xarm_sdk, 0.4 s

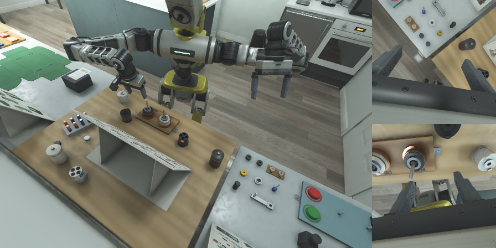R 286 -176 144, -25 5 -97, -19 -98 0, 70. L 337 373 303, 45 16 -88, 34 -94 0, 110. Base. Camera 901 140 704, -65 -7 -75, -19 98 7
right.set_servo_cartesian([285.7, -176.3, 144.5, -179.8, 14.5, -10.7])
right.set_gripper_position(540)
left.set_servo_cartesian([337.4, 372.8, 303.1, 179.8, -28.6, 20.2])
left.set_gripper_position(850)
base.move(0.0, 0.0, 0.0)

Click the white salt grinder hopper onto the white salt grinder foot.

right.set_servo_cartesian([250.1, -258.0, 129.8, -180.1, 23.3, -34.9])
left.set_servo_cartesian([337.2, 372.9, 303.5, 179.8, -28.6, 20.2])
